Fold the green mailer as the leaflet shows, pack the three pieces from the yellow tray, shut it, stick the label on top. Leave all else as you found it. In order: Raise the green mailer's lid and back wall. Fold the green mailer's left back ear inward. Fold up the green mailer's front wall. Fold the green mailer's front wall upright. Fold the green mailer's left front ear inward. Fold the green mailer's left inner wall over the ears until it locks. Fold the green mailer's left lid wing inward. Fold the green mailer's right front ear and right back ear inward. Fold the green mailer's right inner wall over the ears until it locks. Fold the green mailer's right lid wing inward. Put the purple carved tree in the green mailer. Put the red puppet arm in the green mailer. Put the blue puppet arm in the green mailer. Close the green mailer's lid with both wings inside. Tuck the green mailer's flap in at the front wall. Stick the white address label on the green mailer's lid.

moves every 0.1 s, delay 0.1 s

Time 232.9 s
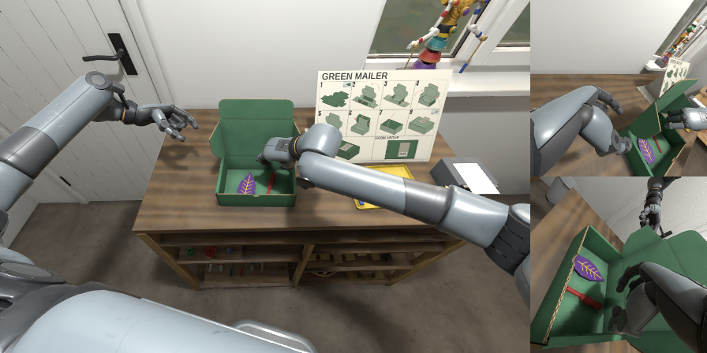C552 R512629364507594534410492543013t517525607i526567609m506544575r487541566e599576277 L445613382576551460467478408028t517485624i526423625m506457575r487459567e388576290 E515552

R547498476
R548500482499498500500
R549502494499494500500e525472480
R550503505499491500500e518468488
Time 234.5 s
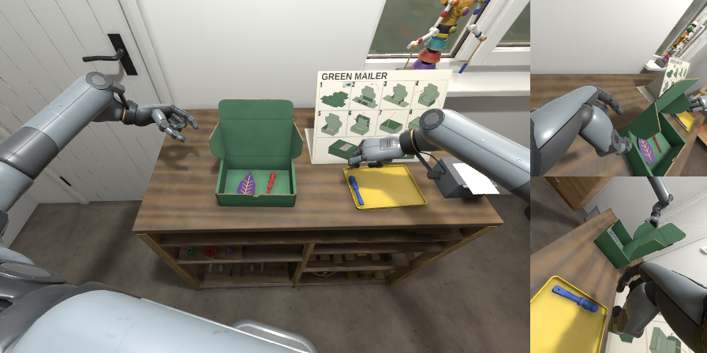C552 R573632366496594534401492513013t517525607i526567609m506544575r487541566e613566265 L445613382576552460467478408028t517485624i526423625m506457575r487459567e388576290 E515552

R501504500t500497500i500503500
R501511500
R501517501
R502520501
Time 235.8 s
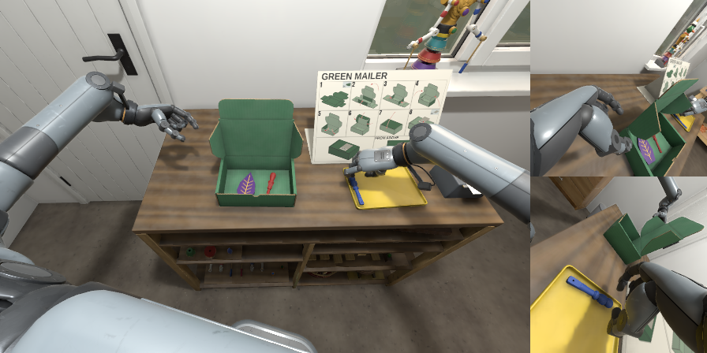C552 R574643366496594534401492512018t517522607i526570609m506544575r487541566e610571267 L445613382576552460467478408028t517485624i526423625m506457575r487459567e388576290 E515552

R501517500500501499500
R501518499
R502513500
R507507500
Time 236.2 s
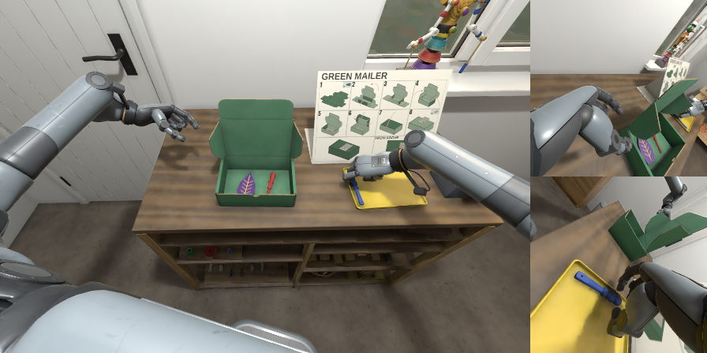C552 R575650366497594534401493513018t517522607i526570609m506544575r487541566e608574267 L445613382576552460467478408028t517485624i526423625m506457575r487459567e388576290 E515552

R510503501500501500500
R510503501500506500500
R508504501500510500500
R507506501501509500500
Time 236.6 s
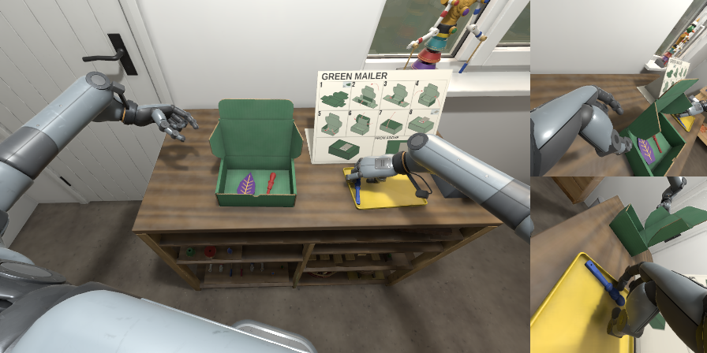C552 R579652367500594534403492521018t517522607i526570609m506544575r487541566e609575266 L445613382576552460467478408028t517485624i526423625m506457575r487459567e388576290 E515552

R505507500501506500500
R503505499500503500500
R501501500
hold
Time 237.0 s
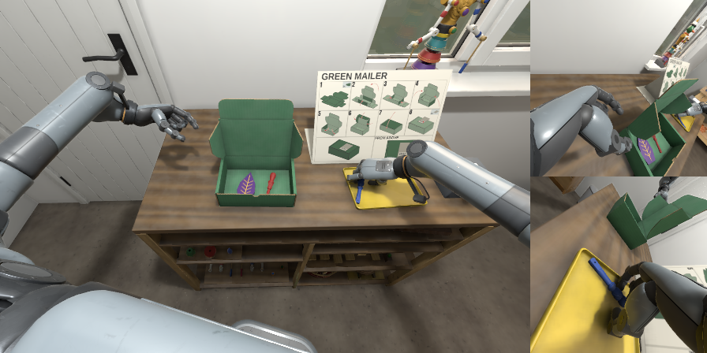C552 R580654367502594534404492527018t517522607i526570609m506544575r487541566e610576265 L445613382576552460467478408028t517485624i526423625m506457575r487459567e388576290 E515552

hold
R500501499500508500500t500505500i500495500
R499500499500516499500e510488494
R498500498500519499500i500495500
R498500498501517500500i500495500
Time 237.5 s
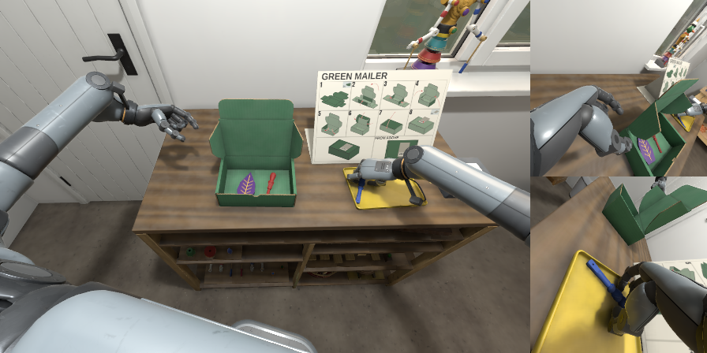C552 R580654366508594533409493541012t517526607i526566609m506544575r487541566e613571263 L445613382576552460467478408028t517485624i526423625m506457575r487459567e388576290 E515552

R498500499501510501500t500501500i500495500
R499501499t500502500i500495500
R500501500500501500500t500503500i500495500
Rt500500499i500499500
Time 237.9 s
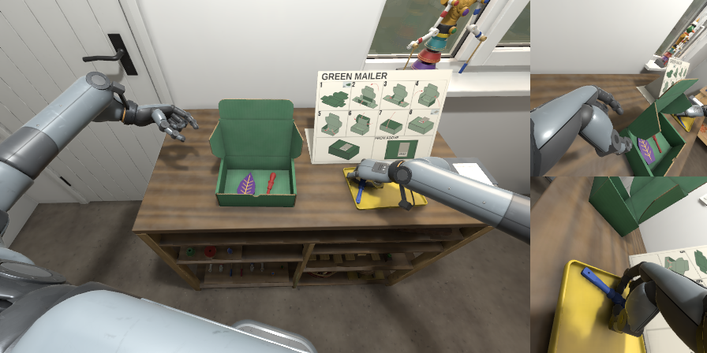C552 R580654366511594533415492552007t517528608i525561609m506544575r487541566e614569262 L445613382576551460467478408028t517485624i526423625m506457575r487459567e388576290 E515552

Rt501503498i500497498m500500498r500500499
Rt501506498i500495497m500500497r500500497
Rt501507498m500500497
Rt501507498i500493497m500500497r500500497
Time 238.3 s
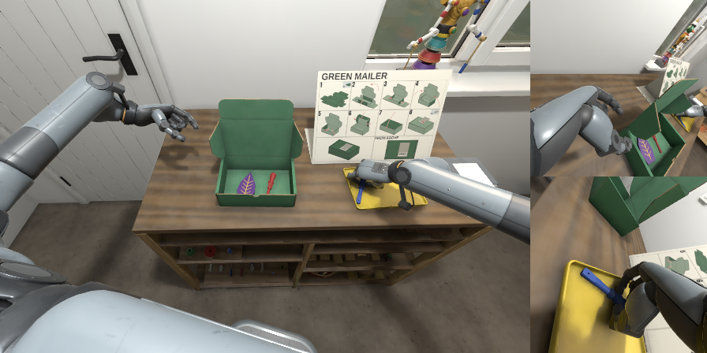C552 R580654366511594532415492553006t517529607i525560608m506544573r487541564e614569262 L445613382576552460467478408028t517485624i526423625m506457575r487459567e388576290 E515552

Rt501507498m500500497r500500497
Rm500500497
R500498500m500500497r500500497
R500489500e503490500
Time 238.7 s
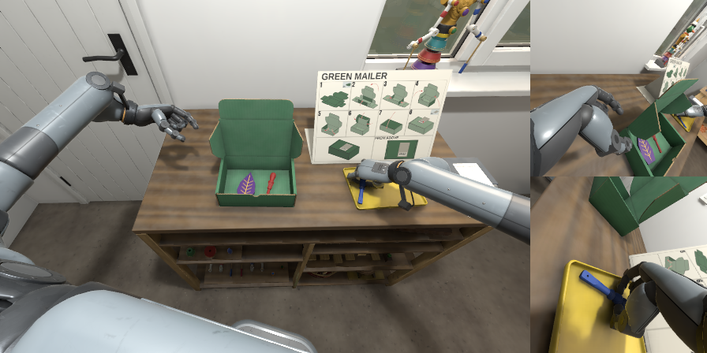C552 R580654366511594532415492552005t516529607i525559608m506544569r487541561e614569262 L445613382576552460467478408028t517485624i526423625m506457575r487459567e388576290 E515552

R499477500m500500497r500501497
R492468497
R484463494t502508497m500500497r500501498
R474461492
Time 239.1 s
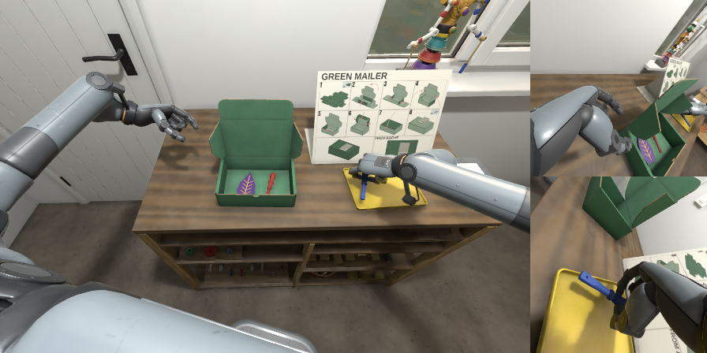C552 R577643365511594532415492552005t516529607i525559608m506544566r487542558e617561260 L445613381576552460467477408028t517485624i526423625m506457575r487459567e388576290 E515552

R466464489500499500500
R457474485500498500500m500501499r500501499
R452484484500497500500
R449493483499496501500
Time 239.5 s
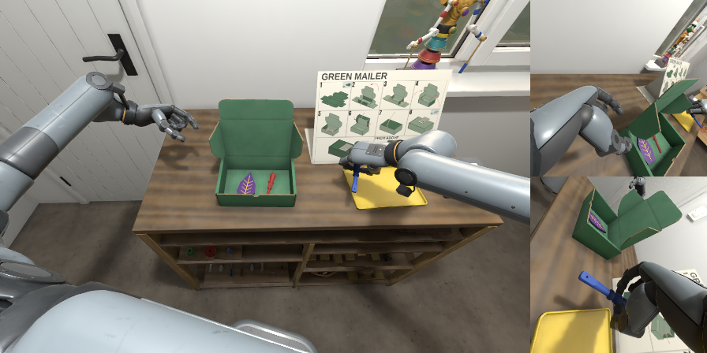C552 R564631360511594533414492551005t516529607i525559608m506544564r487542557e618557259 L445613382576551460467478408028t517485624i526423625m506457575r487459567e388576290 E515552

R448497483500495501500
R448500484500495500500
R448500487500496500500
R448501497500497501500e481517522
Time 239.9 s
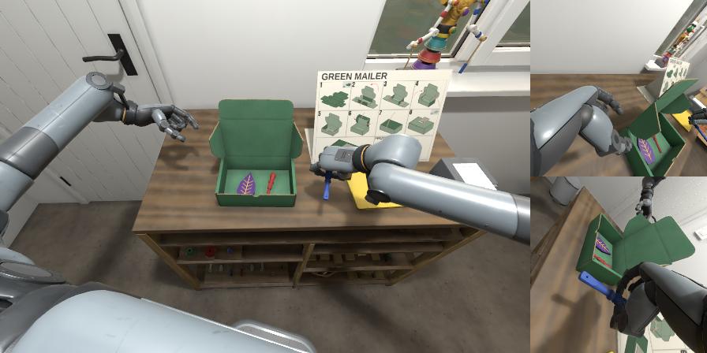C552 R538629353509594533411493545006t516529607i525559608m506545563r486543556e614566264 L445613382576552460467478408028t517485624i526423625m506457575r487459567e388576290 E515552

R448501508500498501500
R449502517500499500500
R450503521
R451502522
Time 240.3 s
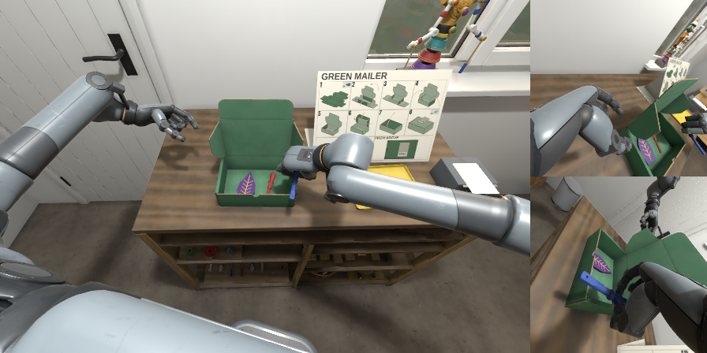C552 R515629357508594533410492542006t516529607i525559608m506545563r486543556e600572277 L445613381576552460467478408028t517485624i526423625m506457575r487459567e388576290 E515552

R452502521
R455502520
R459503518
R468502514
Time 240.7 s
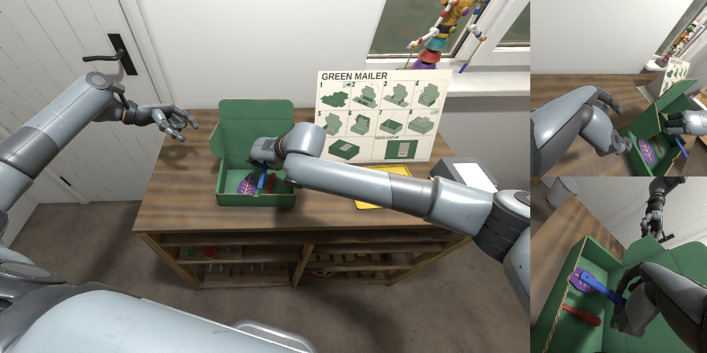C552 R495630367508594533410493542006t516529607i525559608m506545563r486543556e582576288 L445613382576552460467478408028t517485624i526423625m506457575r487459567e388576290 E515552

R478501510
R489500505
Re498497502
R501500500
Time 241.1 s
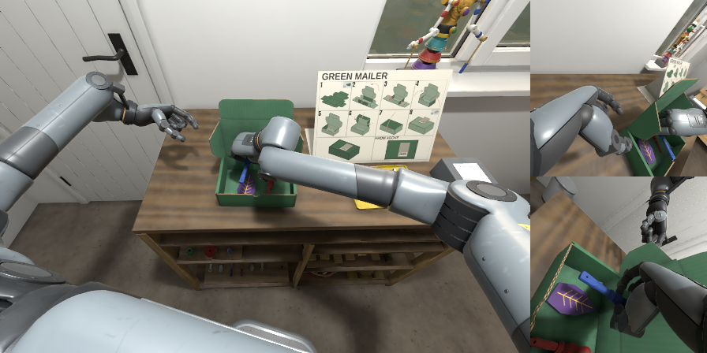C552 R487631370508594533410493542006t516529607i525559608m506545563r486543556e576576291 L445613381576552460467478408028t517485624i526423625m506457575r487459567e388576290 E515552

hold
R500501500
R499509501
R499518501
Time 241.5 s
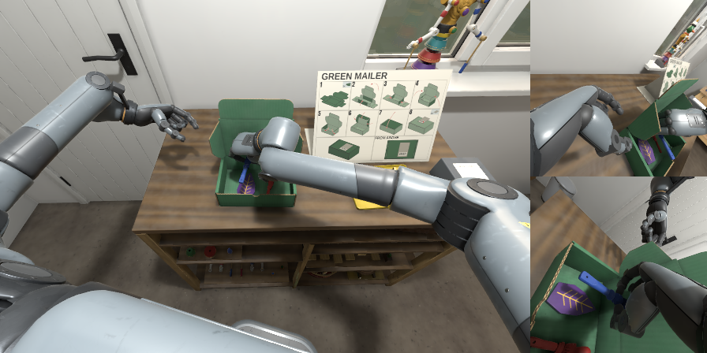C552 R487631370508594533410492542006t516529607i525559608m506545563r486543556e576576291 L445613382576552460467478408028t517485624i526423625m506457575r487459567e388576290 E515552

R500527500
R500531500
R500529499
R500523499
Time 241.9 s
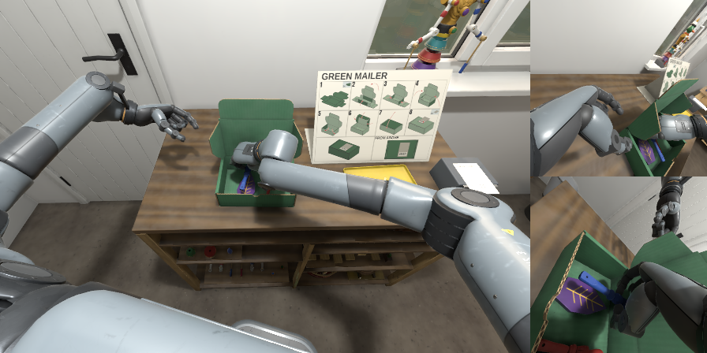C552 R486642371508594533410492542006t516529607i525559608m506545563r486543556e573581290 L445613382576552460467478408028t517485624i526423625m506457575r487459567e388576290 E515552

R500519499t503508496i499494498
R501515500
R500508500
hold
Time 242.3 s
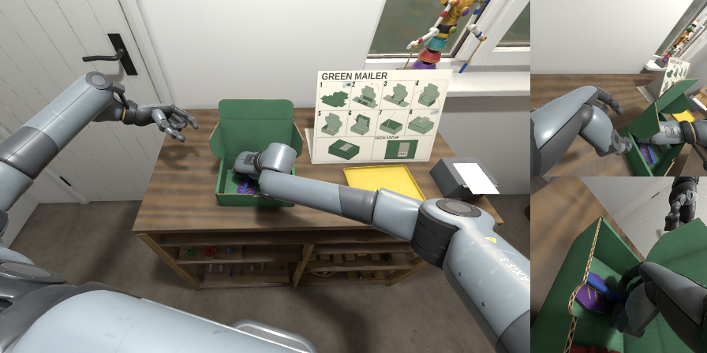C552 R486651371508594533410492542005t517530607i525560609m506545563r486543556e570585288 L445613382576552460467478408028t517485624i526423625m506457575r487459567e388576290 E515552

hold
hold
hold
hold
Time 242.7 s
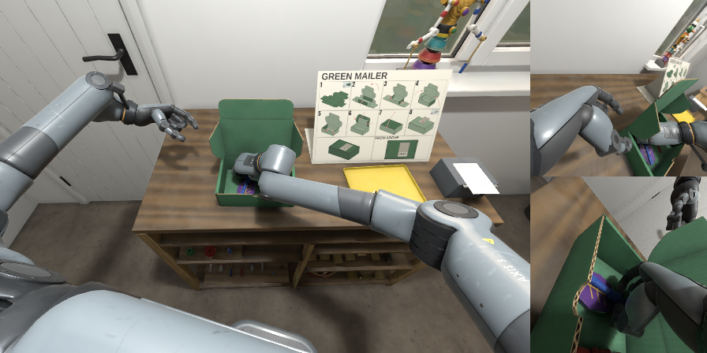C552 R486651371508594533410492542005t517530607i525560609m506545563r486543556e570585288 L445613382576552460467478408028t517485624i526423625m506457575r487459567e388576290 E515552

hold
R501499499
hold
R500500500
hold
Rt501503499i500496498
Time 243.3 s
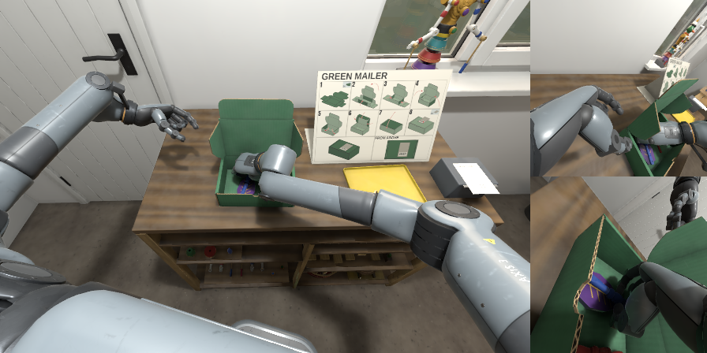C552 R487651371508594533410492542005t517530607i525560609m506545563r486543556e570585288 L445613382576552460467478408028t517485624i526423625m506457575r487459567e388576290 E515552

Rt499500500i500499500
Rt500499500i500501500
Rt500498500i500501500
R500499500t500498499i500502499
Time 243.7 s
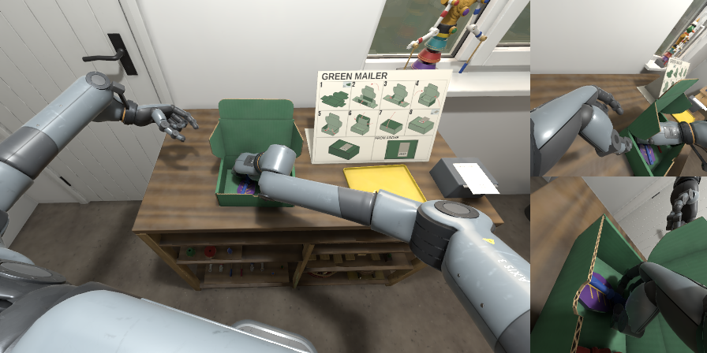C552 R486651371508594533410492542007t517529607i525561610m506545563r486543556e570585288 L445613382576552460467478408028t517485624i526423625m506457575r487459567e388576290 E515552

Rt500497500i500503500
Rt501495500i501507499m500499504r500499504
Rt501497501i501505500m500500506r500499505
Rt500499501m500500506r500499505
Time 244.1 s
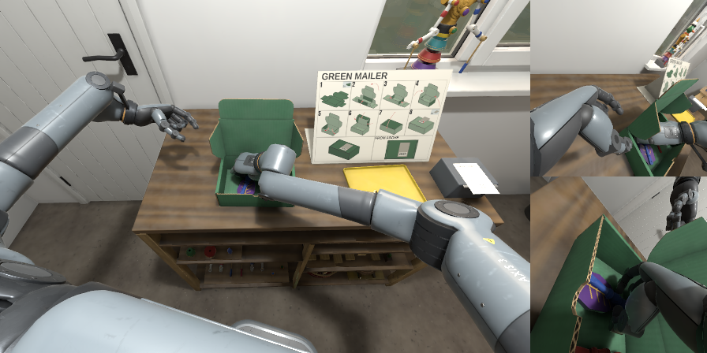C552 R486651371508594533410492542014t517524607i526567609m506544566r487542558e570585288 L445613382576552460467478408028t517485624i526423625m506457575r487459567e388576290 E515552

Rm500500506r500499505
Rm500500505r500499505
Rm500500504r500499504
hold
